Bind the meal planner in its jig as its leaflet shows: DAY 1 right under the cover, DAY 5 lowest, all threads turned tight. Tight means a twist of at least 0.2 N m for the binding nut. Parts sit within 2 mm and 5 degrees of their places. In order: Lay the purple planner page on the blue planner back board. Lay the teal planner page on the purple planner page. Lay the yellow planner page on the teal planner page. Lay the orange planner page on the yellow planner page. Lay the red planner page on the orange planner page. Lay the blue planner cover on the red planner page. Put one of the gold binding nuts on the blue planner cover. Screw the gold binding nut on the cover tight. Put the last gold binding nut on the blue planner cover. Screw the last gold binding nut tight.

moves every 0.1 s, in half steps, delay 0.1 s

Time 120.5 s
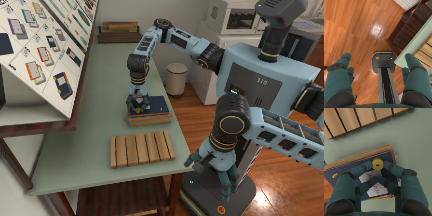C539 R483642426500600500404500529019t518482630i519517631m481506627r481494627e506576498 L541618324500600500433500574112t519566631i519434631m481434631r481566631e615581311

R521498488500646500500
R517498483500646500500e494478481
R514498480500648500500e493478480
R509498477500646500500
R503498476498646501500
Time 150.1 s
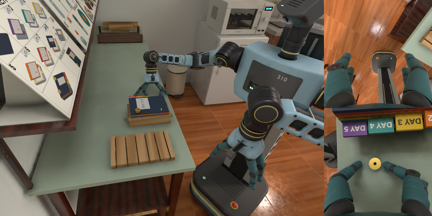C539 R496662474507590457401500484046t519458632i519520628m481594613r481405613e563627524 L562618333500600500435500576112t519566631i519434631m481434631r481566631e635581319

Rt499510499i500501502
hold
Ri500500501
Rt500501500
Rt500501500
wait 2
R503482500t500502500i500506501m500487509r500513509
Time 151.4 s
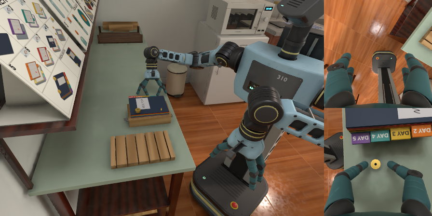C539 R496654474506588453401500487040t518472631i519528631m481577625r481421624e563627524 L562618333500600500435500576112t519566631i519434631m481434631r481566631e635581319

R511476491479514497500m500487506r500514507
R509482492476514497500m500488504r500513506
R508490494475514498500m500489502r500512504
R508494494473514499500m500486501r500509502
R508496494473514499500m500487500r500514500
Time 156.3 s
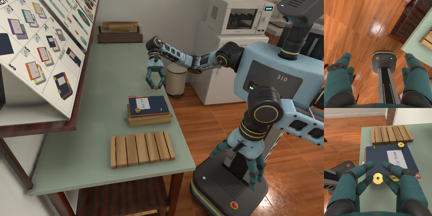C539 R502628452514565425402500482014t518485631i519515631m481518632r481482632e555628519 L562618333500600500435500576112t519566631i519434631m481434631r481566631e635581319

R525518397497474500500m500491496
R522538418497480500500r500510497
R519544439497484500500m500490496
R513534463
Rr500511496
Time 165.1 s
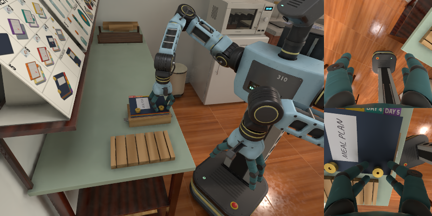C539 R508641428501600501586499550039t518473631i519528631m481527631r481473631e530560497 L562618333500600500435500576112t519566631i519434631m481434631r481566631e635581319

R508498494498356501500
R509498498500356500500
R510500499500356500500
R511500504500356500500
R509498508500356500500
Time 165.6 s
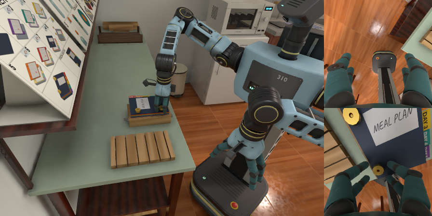C539 R510641427500600500498500600039t518473631i519528631m481527631r481472631e529564498 L562618333500600500435500576112t519566631i519434631m481434631r481566631e635581319

R506498510500358500500
R503498513500358500500
R500500513500356500500
R496500514500356500500e499526517
R492498512500356500500
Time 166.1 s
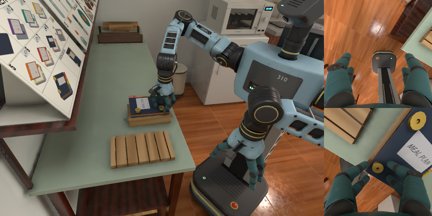C539 R510641429500600500411500547039t518473631i519528631m481527631r481472631e529568501 L562618333500600500435500576112t519566631i519434631m481434631r481566631e635581319

R488498513500356500500
R485500507500356500500
R483504504500360500500
R486504502500396500500
R493502501500440500500
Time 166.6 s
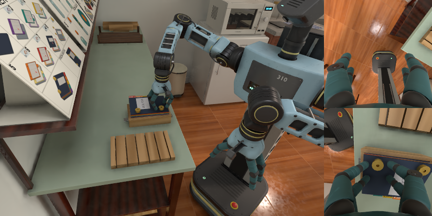C539 R506641431500600500413500450039t518473631i519528631m481527631r481472631e529571503 L562618333500600500435500576112t519566631i519434631m481434631r481566631e635581319

hold
hold
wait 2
Rt500509500i500490500m500491500r500509500
Rt500512500i500488500m500488500r500512500
Rt500511500i500489500m500489500r500512500
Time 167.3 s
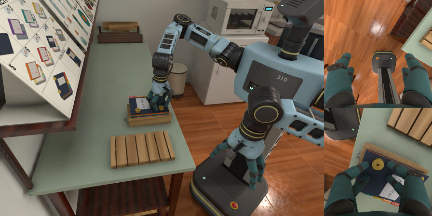C539 R506641431500600500419500441030t518477631i519524631m481524631r481476631e529571503 L562618333500600500435500576112t519566631i519434631m481434631r481566631e635581319

Rt500503500i500494499m500495499r500505499
Rt500505498i500490496m500492497r500508497
Rt500510496i500483493m500486494r500513494
R504500502500518500500t500511495i500483492m500487494r500513494
R511498504500562500500t500513495i500481492m500489495r500511495e500504503
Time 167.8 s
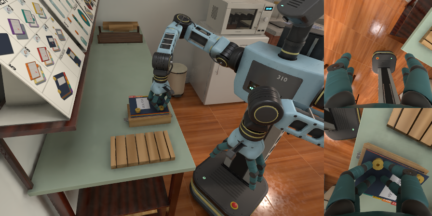C539 R506641431500600500419500442019t518482631i519518631m481508628r481491627e529571503 L562618333500600500435500576112t519566631i519434631m481434631r481566631e635581319

R518498506500604500500i500481493m500494498r500507498e502502506
R522498505500630500500r500506498e503500503
R524498501500640500500e503494500
R525498495500642500500e502488496
R523498491500642500500e499484490
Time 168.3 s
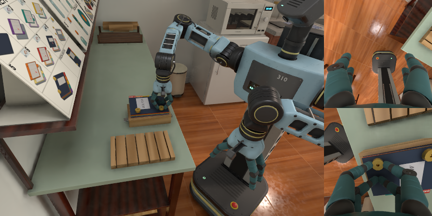C539 R510641432500600500402500517018t518483630i519517631m481506627r481494627e530571504 L562618333500600500435500576112t519566631i519434631m481434631r481566631e635581319

R521498488500642500500e499478483
R517498483500644500500e498476479
R513498481500644500500
R509498479500644500500
R505498478500642500500
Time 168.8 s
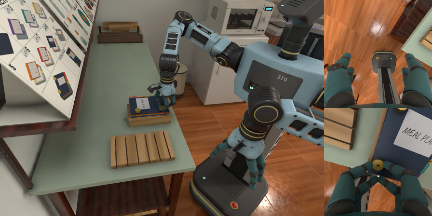C539 R513641429500600500467500594019t518483630i519518631m481506627r481494627e529566500 L562618333500600500435500576112t519566631i519434631m481434631r481566631e635581319

R499498477500642500500
R495498478500642500500e498472467
R492498481498642501500e500476469
R489498483498642501500e500476469
R484498487498642501500e503474469
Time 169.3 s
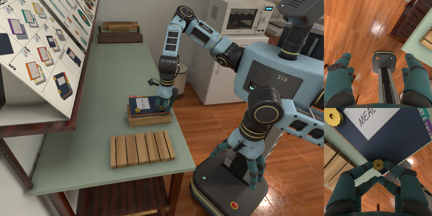C539 R512642424500600500565499576018t518483630i519518631m481506627r481494627e529560493 L562618333500600500435500576112t519566631i519434631m481434631r481566631e635581319

R481498490500642500500e504474471
R480498496500642500500e505476472
R479498500500642500500e508476475
R480498504500642500500e510474478
R481498508501642502500e512474480
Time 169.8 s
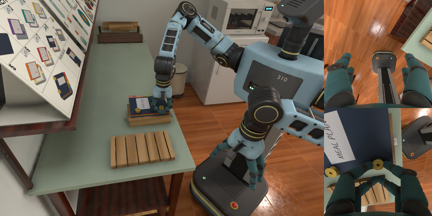C539 R508642422501600500598499481018t518483630i519518631m481506627r481494627e531554488 L562618333500600500435500576112t519566631i519434631m481434631r481566631e635581319

R485498513501642502500e505488493
R487498516501642502500e504492499
R490498516500626500500
R496498511500582500500
R500498506500540500500
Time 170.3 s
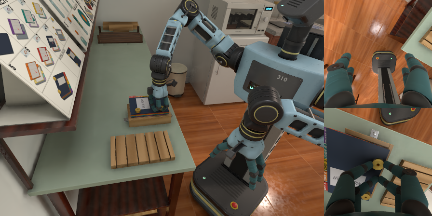C539 R504642425501600500537500407018t518483630i519518631m481506627r481494627e533551488 L562618333500600500435500576112t519566631i519434631m481434631r481566631e635581319

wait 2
R502498499
Rt500510497i500483493m500495498r500505498
Rt500504499i500493498m500498499r500502499
Rt500499500i500501500m500501500r500499500
Rt500498500i500503500m500503500r500497500
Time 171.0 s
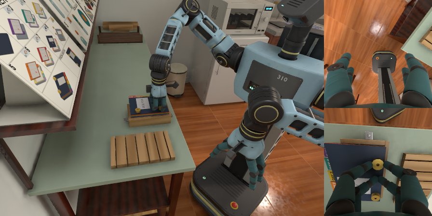C539 R504642426501600500527500404020t518482631i519518631m481507627r481493627e533551488 L562618333500600500435500576112t519566631i519434631m481434631r481566631e635581319

Rt500496500i500505500m500505500r500495500
Rt500492500i500508500m500513502r500488502
Rt500492500i500506500m500514503r500486503
Rt500497500m500512503r500488503
Ri500501500m500508502r500492502
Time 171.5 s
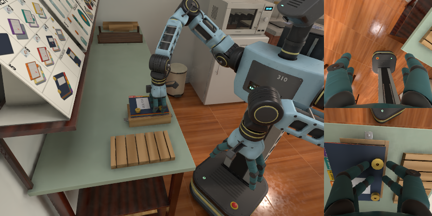C539 R504642425500600500528500404037t518473631i519526632m481520630r481480630e533551488 L562618333500600500435500576112t519566631i519434631m481434631r481566631e635581319

Rr500495501
R503498500500496500500
R506496495501462502500m500502500
R509494489501416502500
R514494486498380501500
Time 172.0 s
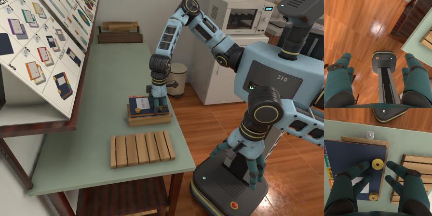C539 R505641425500600500545500411036t518474631i519526632m481525631r481475631e532552488 L562618333500600500435500576112t519566631i519434631m481434631r481566631e635581319

R518496484500362500500
R521498488500358500500
R522498492500358500500e486530512
R523498496500358500500e487530516
R524498501500356500500
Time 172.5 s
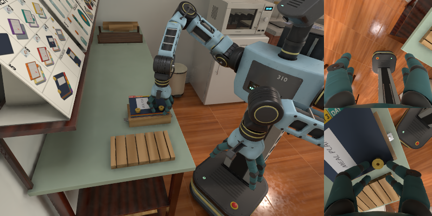C539 R508641422500600500600500493036t518474631i519526632m481526631r481475631e530557490 L562618333500600500435500576112t519566631i519434631m481434631r481566631e635581319

R524500506500356500500
R523500509500356500500
R520500514500358500500
R518498519500358500500
R512498521500358500500e497532531
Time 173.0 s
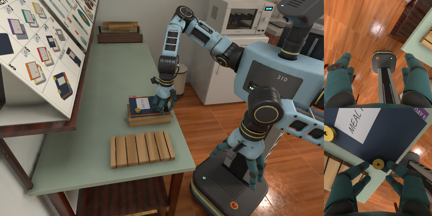C539 R512641424500600500554500584036t518474631i519526632m481526631r481475631e529562495 L562618333500600500435500576112t519566631i519434631m481434631r481566631e635581319

R508498522500356500500e499534533
R502500524500356500500e499534527
R498500523500356500500e502528527
R494498521500358500500e501526520
R490498519500358500500e501522517
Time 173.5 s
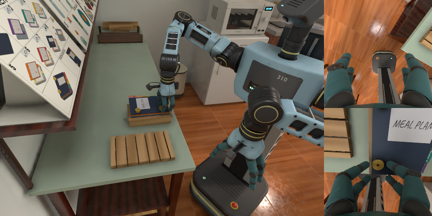C539 R513641429500600500453500588036t518474631i519526632m481526631r481475631e529569502 L562618333500600500435500576112t519566631i519434631m481434631r481566631e635581319

R487498516500358500500e500520513
R483498514501356502500e499516508
R481498508501356502500
R480500504501356502500
R480500498500356500500
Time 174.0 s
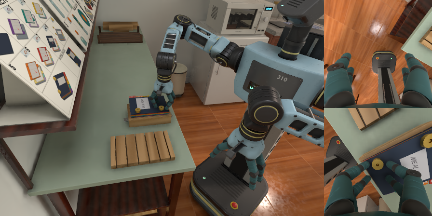C539 R509641432500600500400500503036t518474631i519526632m481526631r481475631e529573504 L562618333500600500435500576112t519566631i519434631m481434631r481566631e635581319

R481498493500356500500
R482500489500356500500
R486504486501360502500e489496478
R491504489501396502500e490502482
R496502493500440500500
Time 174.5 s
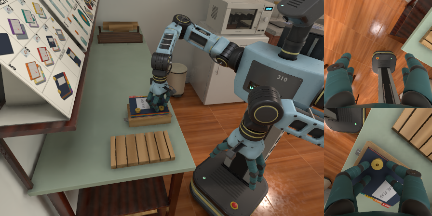C539 R505642429500600500445500417036t518474631i519526632m481526631r481475631e528572501 L562618333500600500435500576112t519566631i519434631m481434631r481566631e635581319

hold
hold
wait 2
Rt500510500i500489499m500491500r500509500
Rt500503500i500495499m500497500r500503500
Rt500502500
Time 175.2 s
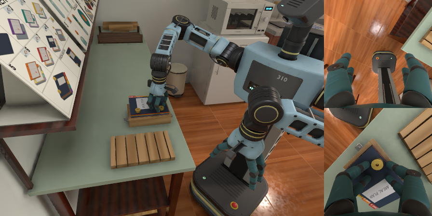C539 R504642429500600500453500412027t518479631i519522631m481522631r481478631e527572501 L562618333500600500435500576112t519566631i519434631m481434631r481566631e635581319

Rt500501500i500495500m500496500r500504500
Rt500501500i500496500
Ri500496500
Ri500501500m500496500r500504500
Rt500504499i500495499m500496499r500504499
Rt500509497i500488496m500490496r500510496
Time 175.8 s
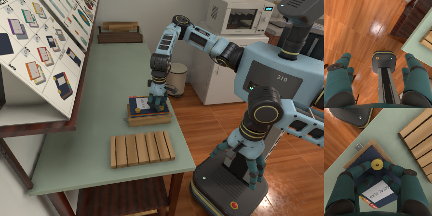C539 R504642429500600500453500412023t518479631i519518631m481517631r481484631e527572501 L562618333500600500435500576112t519566631i519434631m481434631r481566631e635581319

Rt500513495i500481492m500485493r500515493
R505498503498518501500
R511498509498562501500t500512496i500482493m500491497
R514498514500604500500m500494498r500506498
R520498514500630500500
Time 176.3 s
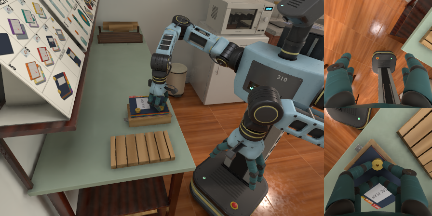C539 R505642430500600500437500422019t518482630i519516631m481506627r481494626e528573502 L562618333500600500435500576112t519566631i519434631m481434631r481566631e635581319

R523498512500640500500
R524498506500642500500e504500507
R525498502500642500500e501498502
R526498496500642500500e500494497
R525498492500642500500e499488490
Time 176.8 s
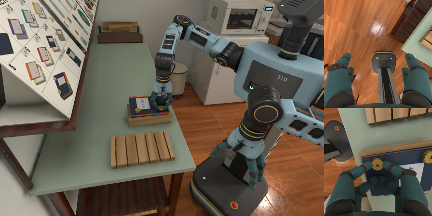C539 R509642432500600500401500513019t518482630i519517631m481506627r481494627e529573504 L562618333500600500435500576112t519566631i519434631m481434631r481566631e635581319

R522498486500642500500e498482486
R520498483499642498500
R514498480499642498500
R510498478499644498500
R506498476500644500500
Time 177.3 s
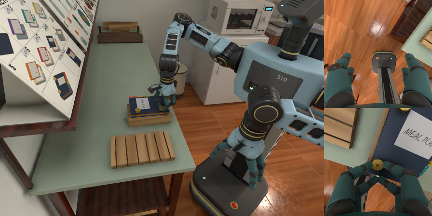C539 R513642429500600500462500593019t518482630i519517631m481506627r481494627e529568501 L562618333500600500435500576112t519566631i519434631m481434631r481566631e635581319

R501498476500642500500e494474468
R496498477500642500500
R492498478498642501500
R487498482498642501500t501510497i500480492
R484498485498642501500
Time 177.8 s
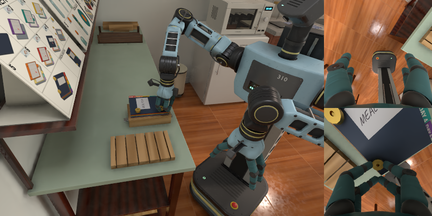C539 R512642424501600500562500578019t518482630i519517631m481506627r481494627e529562494 L562618333500600500435500576112t519566631i519434631m481434631r481566631e635581319

R481498490500642500500e501480473
R479498494500642500500
R477498498500642500500
R479498502500642500500
R479498510500642500500
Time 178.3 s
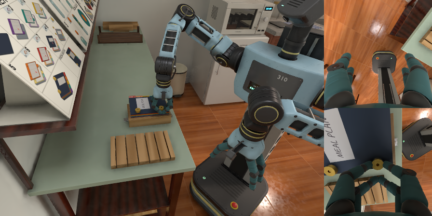C539 R508642422501600500599499485019t519482631i519517631m481506627r481494627e530557490 L562618333500600500435500576112t519566631i519434631m481434631r481566631e635581319

R483498511501626502500e508482488
R489498509501582502500
hold
hold
hold
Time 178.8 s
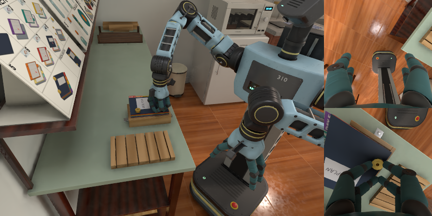C539 R505642424500600500568500426019t519482631i519517631m481506627r481494627e531555489 L562618333500600500435500576112t519566631i519434631m481434631r481566631e635581319

R501498502500500500500
Rt500509497i500483493m500495498r500505498
Rt500504499i500493498m500498499r500502499
Rt500499500i500501500m500501500r500499500
Rt500497500i500503500m500503500r500497500
Rt500495500i500504500m500505500r500495500
R503500500t500492500i500508499m500512502r500487502
Rt500496500i500506500m500514503r500486503
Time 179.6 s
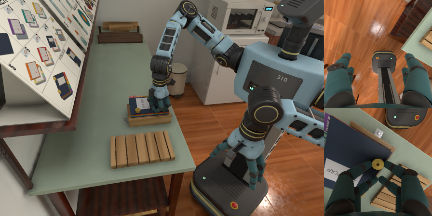C539 R505642424500600500567500426027t519478631i519521631m481510627r481490627e531555489 L562618333500600500435500576112t519566631i519434631m481434631r481566631e635581319

Rm500512503r500488503
R503498500500496500500i500501500m500508502r500492502
R507496496500462500500r500495501
R515494493500416500500m500503501
R521494490500378500500
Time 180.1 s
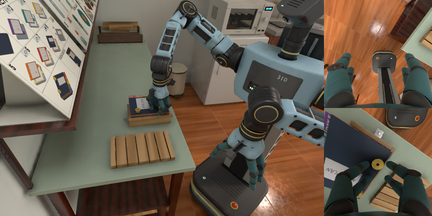C539 R506642423500600500575500434035t519475631i519525631m481524631r481476631e530556489 L562618333500600500435500576112t519566631i519434631m481434631r481566631e635581319

R523494493498362501500
R524496498498356501500
R525498502500356500500
R524500506500356500500e491528521
R523500512500356500500e494530524
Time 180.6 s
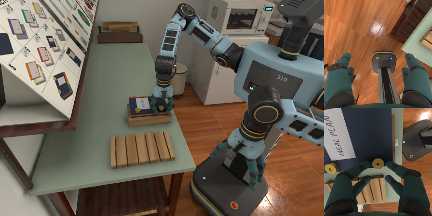C539 R510641423500600500595500530035t519475631i519525631m481525631r481475631e529560492 L562618333500600500435500576112t519566631i519434631m481434631r481566631e635581319

R519498516500356500500e495530528
R516498518500354500500e498528528
R511498522500354500500
R507500523500356500500
R501500523500356500500
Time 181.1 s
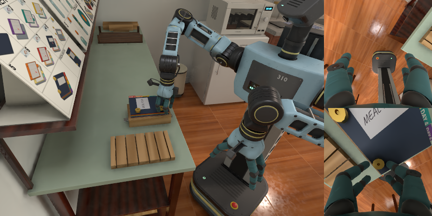C539 R513641426501600500519500598035t519475631i519525631m481525631r481475631e529566499 L562618333500600500435500576112t519566631i519434631m481434631r481566631e635581319

R498500523500356500500
R493498522500354500500
R488498520500356500500e501526520
R485498516500356500500e499522511
R483500511501356502500e498518507
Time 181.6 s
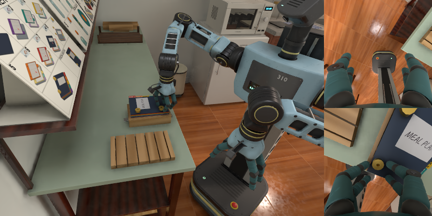C539 R512641431501600500423500564035t519475631i519525631m481525631r481475631e529572504 L562618333500600500435500576112t519566631i519434631m481434631r481566631e635581319

R481500506501354502500
R480498501500354500500
R479498497500356500500
R482498494500358500500
R486500493498394501500
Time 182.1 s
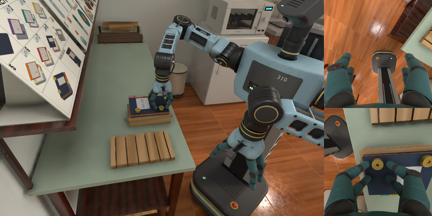C539 R507641431500600500407500464035t519475631i519525631m481525631r481475631e529573503 L562618333500600500435500576112t519566631i519434631m481434631r481566631e635581319

R493502495498440501500
R499504498500478500500
hold
hold
hold
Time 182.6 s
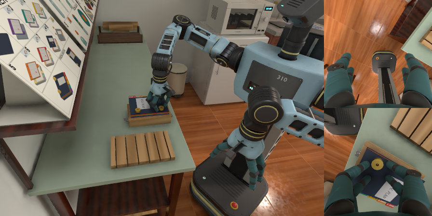C539 R505642431500600500426500432035t519475631i519525631m481525631r481475631e528572502 L562618333500600500435500576112t519566631i519434631m481434631r481566631e635581319

Rt500503500i500496500m500496500r500503500
Rt500506500i500494500m500494500r500505500
Rt500504499i500493498m500492498r500506499
Rt500505500i500495500m500494500r500504500
Rt500504500i500495500m500495500r500504500
Rt500499501m500496501r500503501
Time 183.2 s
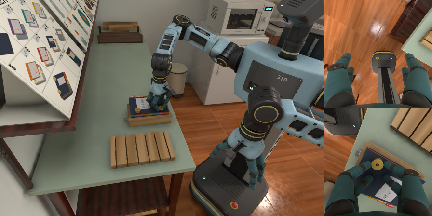C539 R505642431500600500426500432022t519480631i519519631m481518631r481480630e528572502 L562618333500600500435500576112t519566631i519434631m481434631r481566631e635581319

Ri500501500r500504500
Rt500502499i500498499m500498499r500501499
Rt500508498i500491497m500492497r500507498
Rt500512496i500484494m500486494r500513495
R503498500500502500500t500513496i500481493m500484493r500515494
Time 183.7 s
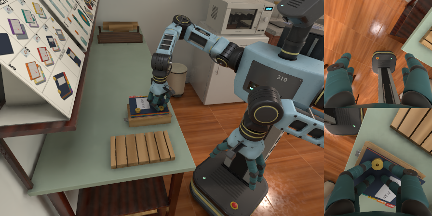C539 R505642431500600500426500432020t519481631i519517631m481511630r481486630e528572502 L562618333500600500435500576112t519566631i519434631m481434631r481566631e635581319

R508498504500538500500m500489495
R516498507500584500500e502506509
R522498507498620501500t500513496e505506512
R524498506500636500500e504504507
R525498502500640500500e504496505
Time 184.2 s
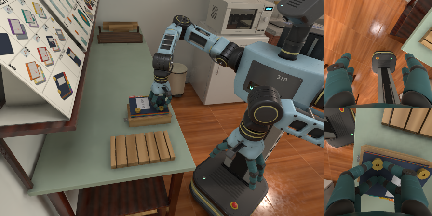C539 R507642432500600500403500474018t519482631i519517631m481505627r481492627e529573504 L562618333500600500435500576112t519566631i519434631m481434631r481566631e635581319

R526498496500642500500e502492499
R523498491500642500500e499486490
R521498488500644500500t500511496m500494497r500506497e497482484
R517498483500644500500e496478480
R514498480500642500500e495474475
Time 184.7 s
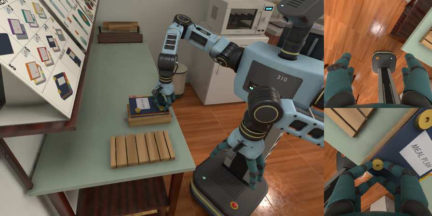C539 R512642430500600500430500571019t519482631i519517631m481505627r481492627e529571503 L562618333500600500435500576112t519566631i519434631m481434631r481566631e635581319

R510498478500642500500e495474473
R505498478500642500500
R499498477500642500500
R495498478498642501500
R490498479498642501500
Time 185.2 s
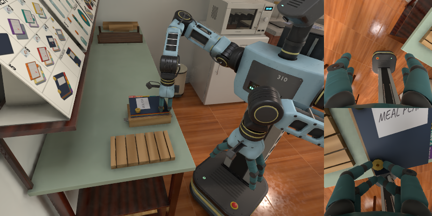C539 R513642426501600501526499596019t519482631i519517631m481505627r481492627e528565497 L562618333500600500435500576112t519566631i519434631m481434631r481566631e635581319

R487498482498642501500e498478470
R483498486500642500500e499480474
R481498490500642500500
R479498494500642500500
R479498500498642501500
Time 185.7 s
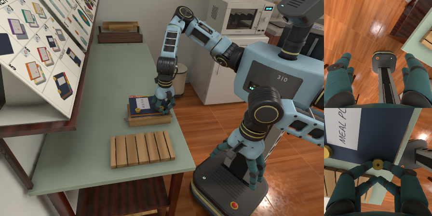C539 R510642422501600500597499525019t519483631i519517631m481505627r481492627e529560491 L562618333500600500435500576112t519566631i519434631m481434631r481566631e635581319

R478498505498642501500
R479498510500642500500e507480489
R483498514500642500500e508480488
R486498517500640500500e509480489
R490498513501604502500e509484492
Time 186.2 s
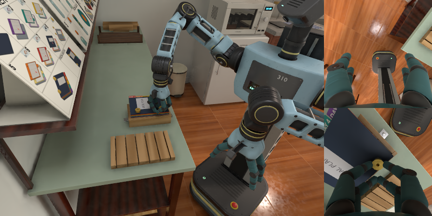C539 R505642424500600499570499428019t519483631i519517631m481505627r481492627e531555490 L562618333500600500435500576112t519566631i519434631m481434631r481566631e635581319

R496498508501558502500e503492495
Re500496494
R501498502500506500500
hold
hold
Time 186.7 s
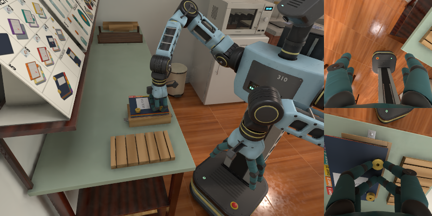C539 R504642425500600500540500408019t519483631i519517631m481505627r481492627e532554489 L562618333500600500435500576112t519566631i519434631m481434631r481566631e635581319

Rt500506498i500489496m500497499r500503499
Rt500501500i500498500m500499500r500501500
Rt500498500i500502500m500502500r500498500
Rt500496500i500504500m500504500r500496500
Rt500492500i500507500m500512501r500490501
Ri500507499m500515502r500488502
Rt500497500i500504500m500514503r500488503
Rm500510502
